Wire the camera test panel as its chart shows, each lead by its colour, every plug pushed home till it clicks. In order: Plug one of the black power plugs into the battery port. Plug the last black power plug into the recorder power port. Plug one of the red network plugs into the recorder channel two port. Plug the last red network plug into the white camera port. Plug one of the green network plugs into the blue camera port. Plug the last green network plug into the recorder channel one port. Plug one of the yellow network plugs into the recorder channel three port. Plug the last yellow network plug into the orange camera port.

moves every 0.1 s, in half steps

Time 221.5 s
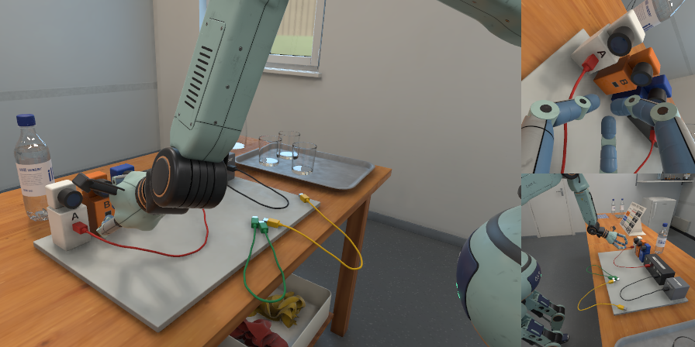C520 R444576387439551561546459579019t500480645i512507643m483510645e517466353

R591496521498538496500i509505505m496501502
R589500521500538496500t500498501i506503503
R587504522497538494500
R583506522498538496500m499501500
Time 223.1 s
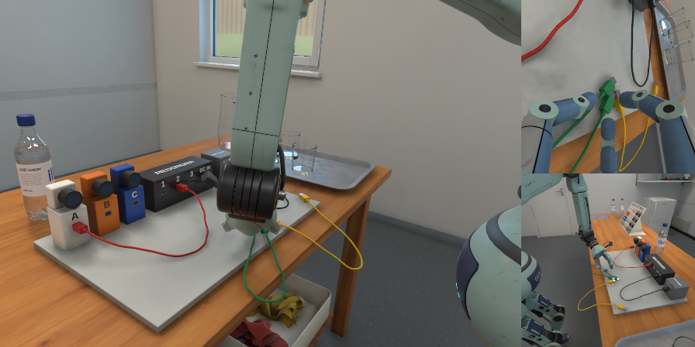C520 R501586405502559581588460527030t500477647i520511647m480512646e518465358

R498518496500494500500
R495534495500490500500
R493536505
R490526517500498500500
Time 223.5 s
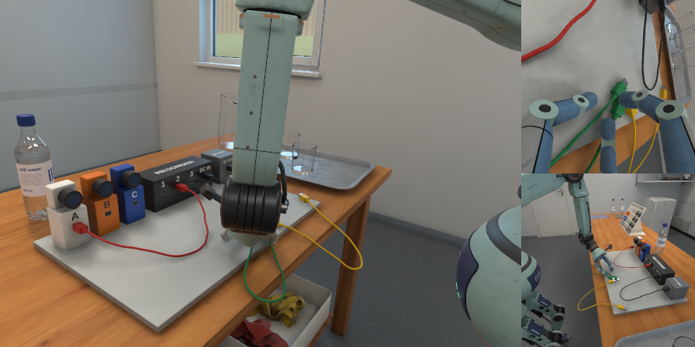C520 R499593405499559581586460530030t500477647i520511647m480512646e516470358

R483514524
R473504527
R468502522
R467498514
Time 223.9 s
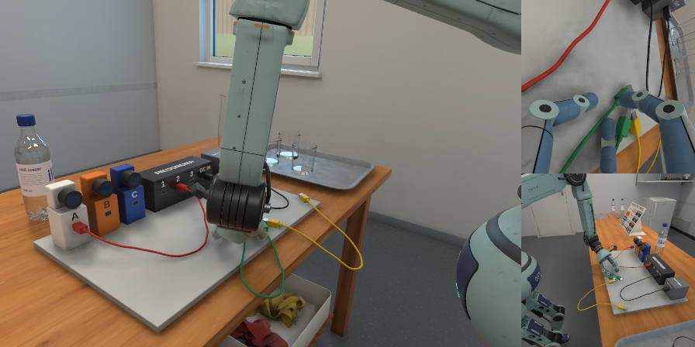C520 R494594410499559581586460530029t500478646i520511647m480512646e515473361

R482486504t500499500
R500474498
R515470490
R521472489
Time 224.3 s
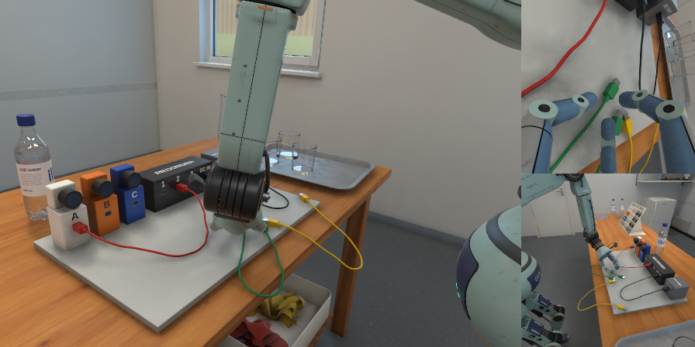C520 R494588409498559581586460531030t500477646i520511647m480512646e517469361

R515482492
hold
hold
hold
R498506518500508500500t500502499i496498499m503498499
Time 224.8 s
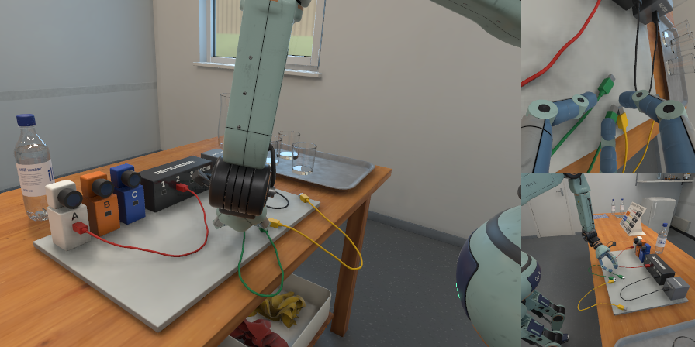C520 R495587409499559581586460531030t500477646i520511647m480512646e518466360

R497510539498516500500t500508497i490494496m510494496
R496514549496520500500t500503499i495498498m504497498
R495518545498518500500t500508497i490495495m510494495
R496528535500512500500t500499501i500500501m500500501
